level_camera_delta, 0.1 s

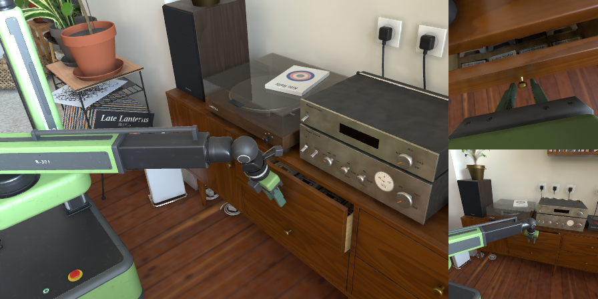R 78 844 1020, 33 91 25, 60 0 -80, 36. Camera 920, -5 53 84, 99 10 0

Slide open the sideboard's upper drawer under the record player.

R502500501500500500500
